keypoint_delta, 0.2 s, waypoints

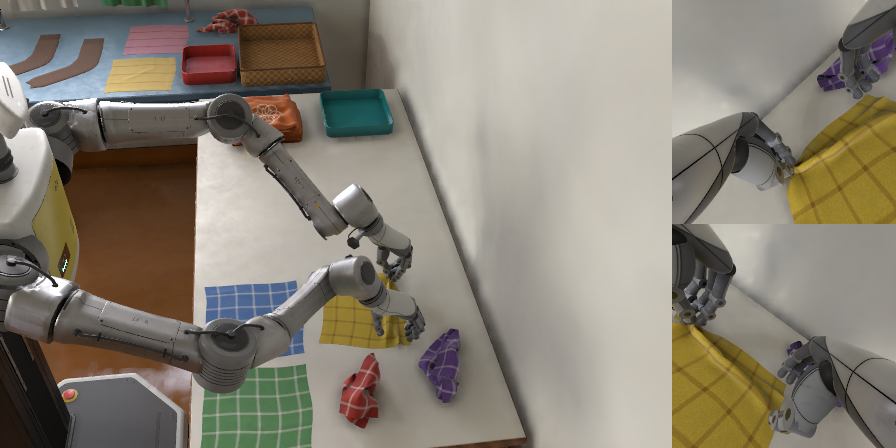R 160 1250 1004, -2 100 0, 100 2 9, 47, tips 13 18 133, 25 83 137, 7 81 135, -11 82 131. L 162 1250 1180, -3 100 0, -100 -3 6, 0, tips 18 -48 133, 26 -59 136, 6 -55 133, -11 -52 131. Base. Camera 1288, 1 68 74, 100 -2 0

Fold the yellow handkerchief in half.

R499500500505501501497500500t500501500i500499499m500500500r500500499 L500500500t506461475i494527486m499510494r500500500 B500499500
